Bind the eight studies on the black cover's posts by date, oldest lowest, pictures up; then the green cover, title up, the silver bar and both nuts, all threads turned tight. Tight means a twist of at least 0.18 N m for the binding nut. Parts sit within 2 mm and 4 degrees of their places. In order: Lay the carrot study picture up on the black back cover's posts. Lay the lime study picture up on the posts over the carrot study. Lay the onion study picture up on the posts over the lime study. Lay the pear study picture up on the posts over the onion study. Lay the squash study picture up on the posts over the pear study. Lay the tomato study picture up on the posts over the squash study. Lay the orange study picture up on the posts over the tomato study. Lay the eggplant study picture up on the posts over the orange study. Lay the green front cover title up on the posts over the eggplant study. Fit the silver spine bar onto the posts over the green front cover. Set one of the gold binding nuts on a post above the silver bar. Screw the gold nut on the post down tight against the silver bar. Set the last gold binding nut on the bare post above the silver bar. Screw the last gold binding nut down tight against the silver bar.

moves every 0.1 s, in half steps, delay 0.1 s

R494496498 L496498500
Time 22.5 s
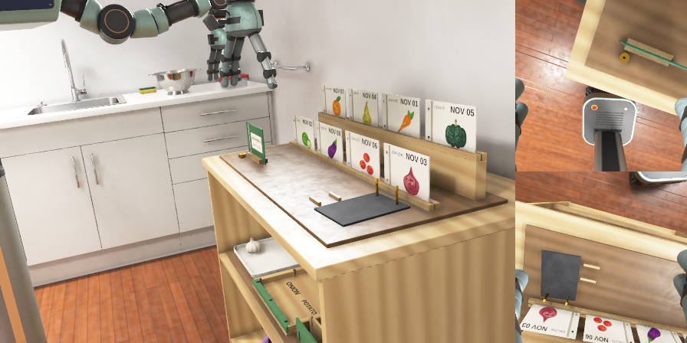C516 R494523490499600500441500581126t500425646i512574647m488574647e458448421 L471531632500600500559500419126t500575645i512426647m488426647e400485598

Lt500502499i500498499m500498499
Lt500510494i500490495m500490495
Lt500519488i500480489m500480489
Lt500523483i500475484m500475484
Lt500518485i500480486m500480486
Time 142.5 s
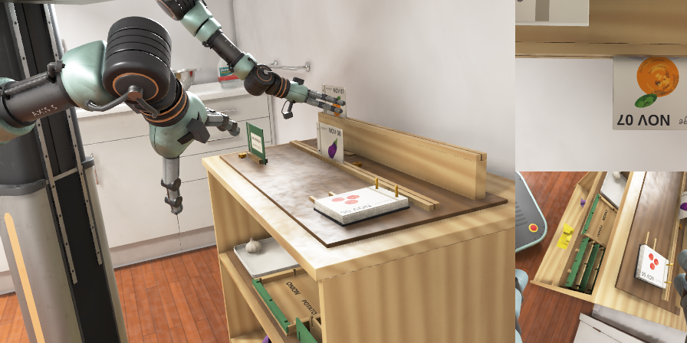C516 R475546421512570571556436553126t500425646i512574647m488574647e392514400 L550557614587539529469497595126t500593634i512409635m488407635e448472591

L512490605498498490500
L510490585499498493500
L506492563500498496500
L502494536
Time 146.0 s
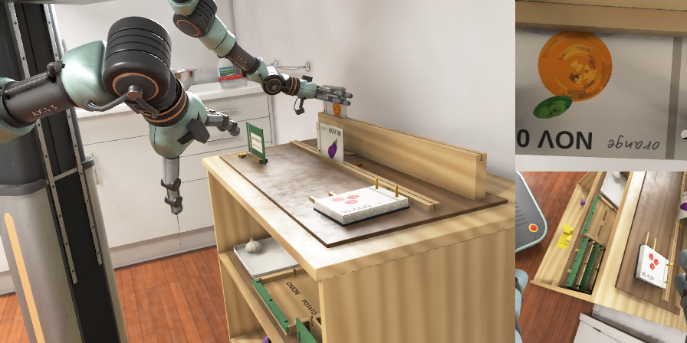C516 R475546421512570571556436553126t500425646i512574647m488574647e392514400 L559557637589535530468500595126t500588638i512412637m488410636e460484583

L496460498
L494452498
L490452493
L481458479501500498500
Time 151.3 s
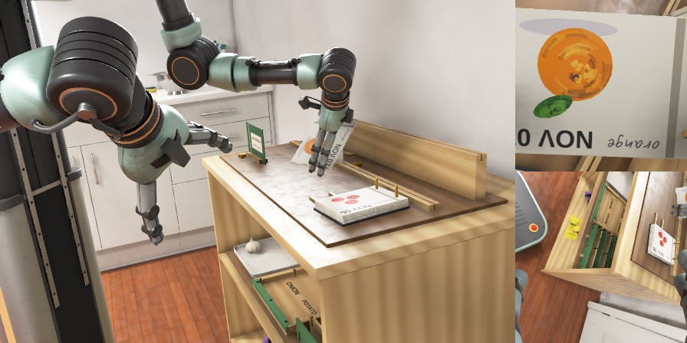C516 R473546396515570570558436551126t500425646i512574647m488574647e389514380 L539569526501579562554447566126t500588637i512412637m488411637e464513517

hold
L504502469493508506500
L512508436487518514500
L517514407480526522500
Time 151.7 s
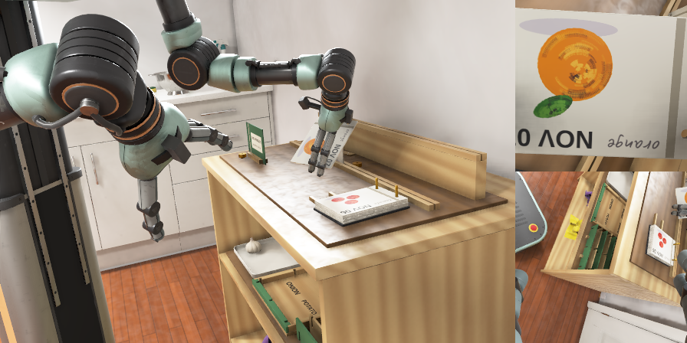C516 R473546397515570570558436551126t500425646i512574647m488574647e389514380 L540570521501581558560453565126t500588637i512412637m488411637e465513513

L522518390475532529500
L525520385472534530500
L523520388471534527500
L521524394471536527500
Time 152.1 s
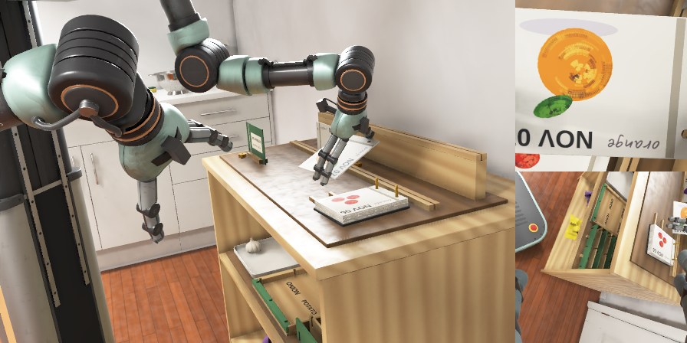C516 R473546397515570570558436551126t500425646i512574647m488574647e389514380 L545575497495591542582480554126t500588637i512412637m488411637e473513499

L520530406473534528500
L513536438480526522500
L506536470488516512500
L499522493494506504500
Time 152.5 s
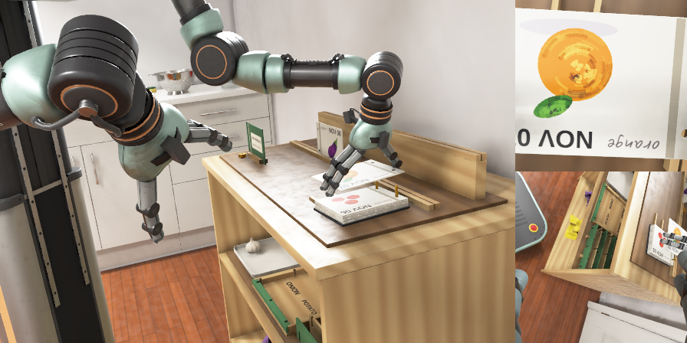C516 R473546397515570570558436551126t500425646i512574647m488574647e389514380 L548582483487594531592500539126t500588637i512412638m488411637e482510490

L498506499
hold
hold
hold
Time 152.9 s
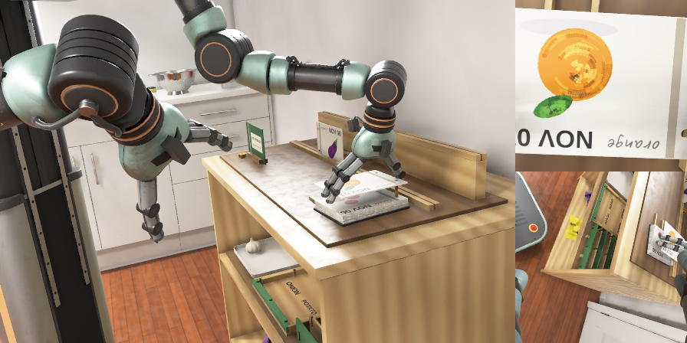C516 R473546397515570570558436551126t500425646i512574647m488574647e388514380 L548584482487595529592501538126t500588637i512412638m488411637e483510490

L498502499498500499500
L498506499496500498500
L497508501496500498500
L497508501
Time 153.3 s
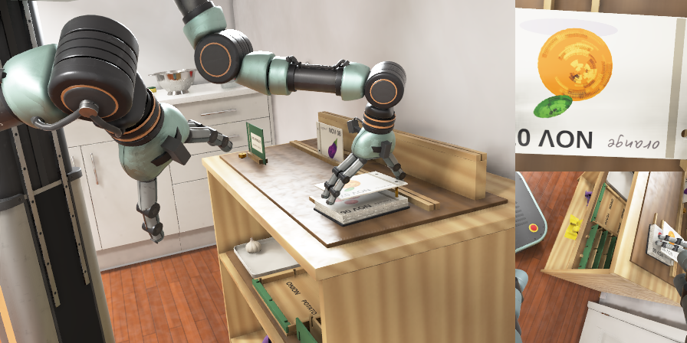C516 R473546397515570570558436551126t500425646i512574647m488574647e389514380 L548585482487595528592501538126t500588637i512412638m488411637e482510491

L498508499
L498508499
L497508501
L499508502
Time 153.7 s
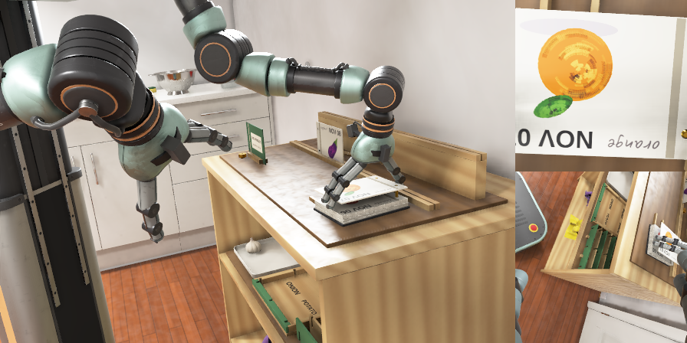C516 R473546397515570570558436551126t500425646i512574647m488574647e389514380 L548587482488595527592501538126t500588637i512412638m488411637e483510491

L500508500
L497508501
L498508499
L497508501
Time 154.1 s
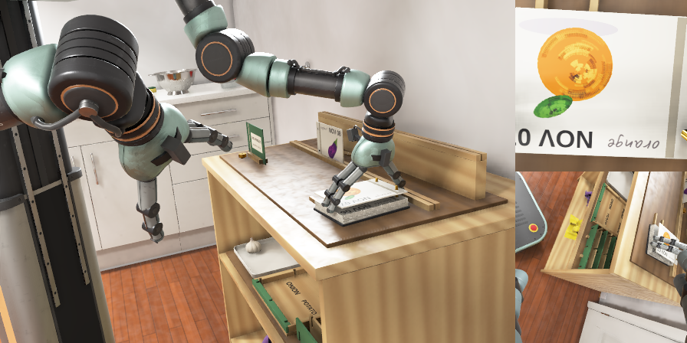C516 R473546397515570570558436551126t500425646i512574647m488574647e389514380 L548589482488595527592501538126t500588637i512412638m488411637e483509490

hold
L499500502
hold
hold
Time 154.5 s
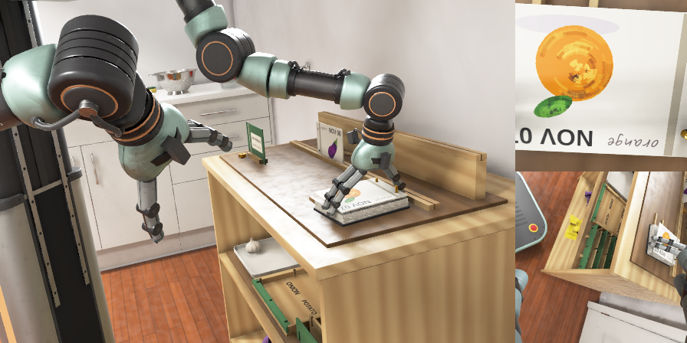C516 R473546397515570570558436551126t500425646i512574647m488574647e389514380 L548590482488595528592501538126t500588637i512412637m488411637e484509490

L499500502498500499500
L499502502486500496500
L499502502476500494500
L497500503483500495500i500509505
hold
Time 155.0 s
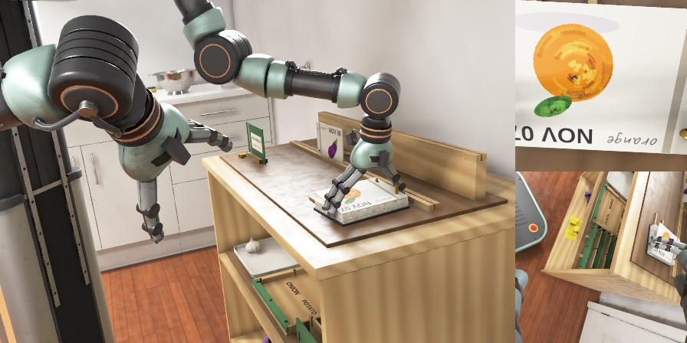C516 R473546397515570570558436551126t500425646i512574647m488574647e389514380 L548591482491598517592502538126t500588637i512412637m488412638e480511495

hold
L498498499502500501500
L498498499504500502500
hold
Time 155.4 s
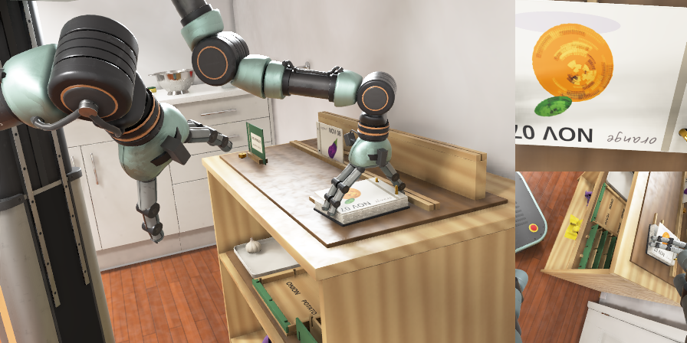C516 R473546397515570570558436551126t500425646i512574647m488574647e389514380 L548591482491598518593502538126t500588637i512413638m488412638e481511494

hold
hold
hold
L499498502502500501500t500493504i500506503m500506503
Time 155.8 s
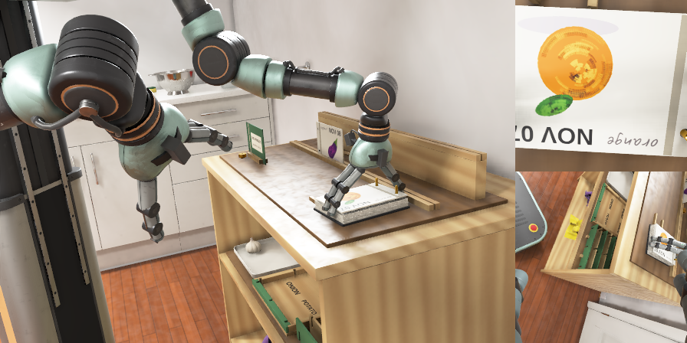C516 R473546397515570570558436551126t500425646i512574647m488574647e389514380 L548591482491598518592502538126t500588637i512413638m488412638e481511494

Lt500498501i500502501m500502501
Lt500501499i500499499m500499499
Lt500502498i500498498m500498498
Lt500503497i500497497m500497497
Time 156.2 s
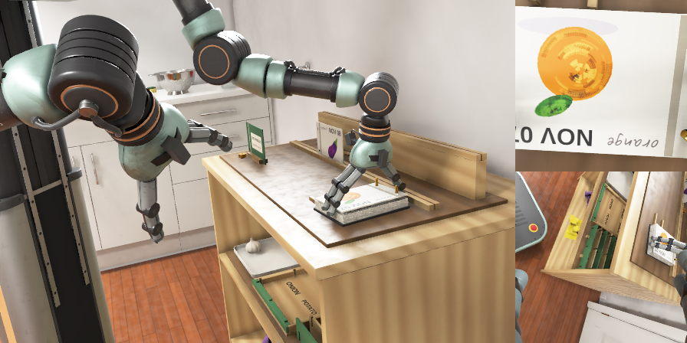C516 R473546397515570570558436551126t500425646i512574647m488574647e389514380 L548591482490598519592502538126t500590636i512411637m488410636e481510494

L498498499t500503498i500497498m500497498
Lt500503498m500498499
Li500498499
L497492501502500501500
L498474499508498501500
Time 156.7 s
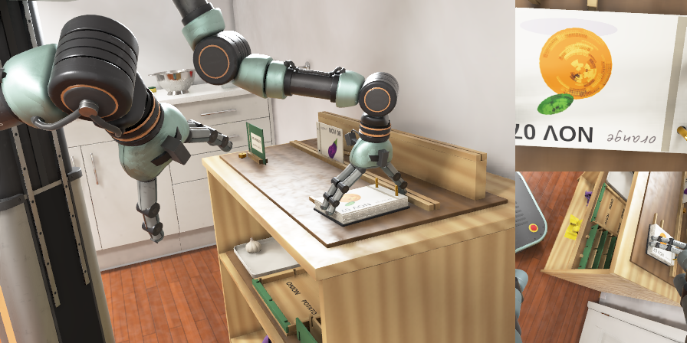C516 R473546397515570570558436551126t500425646i512574647m488574647e389514380 L548590482490598519592502538126t500593634i512408635m488407634e481510494

L502456496514498504500
L500450494521500507500
L501460492522500505500
L500478496514500504500
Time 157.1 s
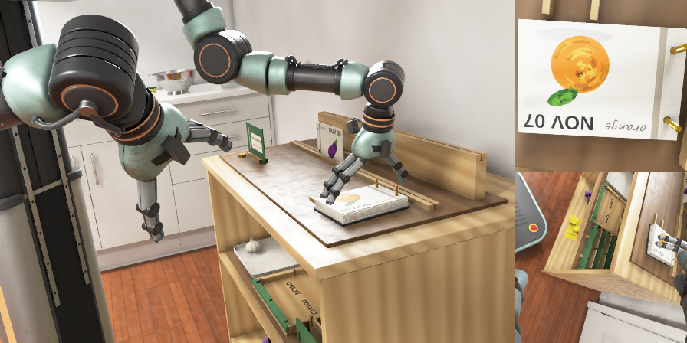C516 R473546397515570570558436551126t500425646i512574647m488574647e389514380 L549582481487594530592500539126t500593634i512408635m488407634e483509488

hold
hold
hold
hold
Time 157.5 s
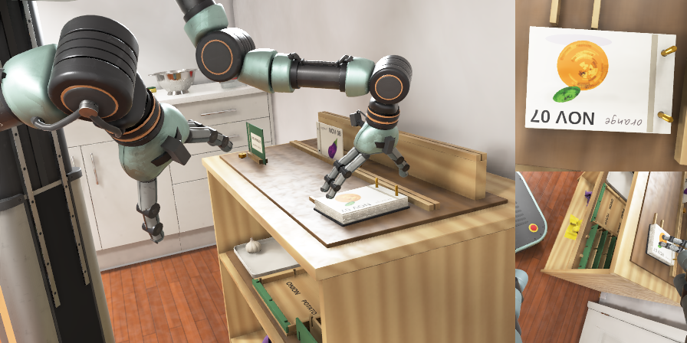C516 R473546397515570570558436551126t500425646i512574647m488574647e388514380 L549581481486593534592500539126t500593634i512408635m488407634e484509487

hold
L497500501
hold
hold
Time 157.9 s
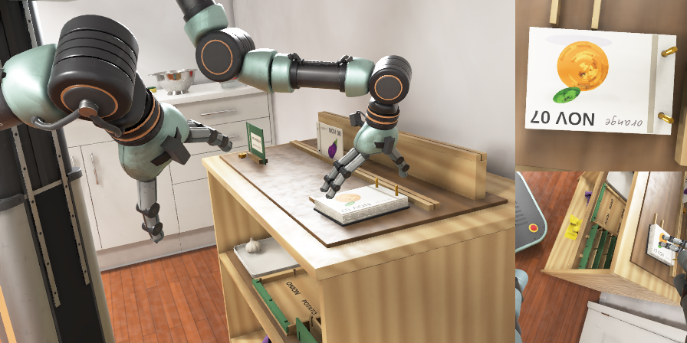C516 R473546397515570570558436551126t500425646i512574647m488574647e389514380 L549581481486593534592500539126t500593634i512408635m488407634e484509488

L497498503501498498500
L495490511500490485500
L495482522499480471500
L492476534497470455500
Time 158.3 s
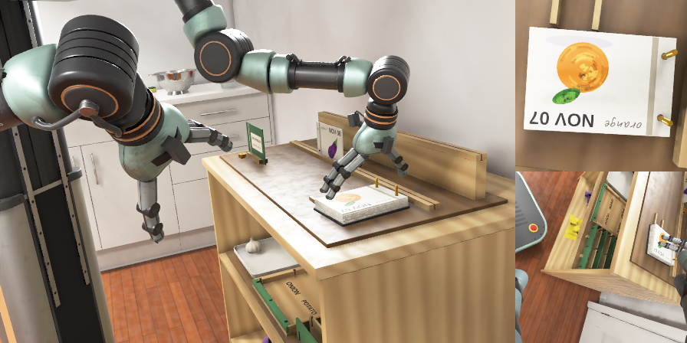C516 R473546397515570570558436551126t500425646i512574647m488574647e389514380 L548579483493594533589491545126t500593633i512408635m488407634e478511491

L490472539497464446500
L488470543495462444500
L490470544495462444500
L492474544494462441500
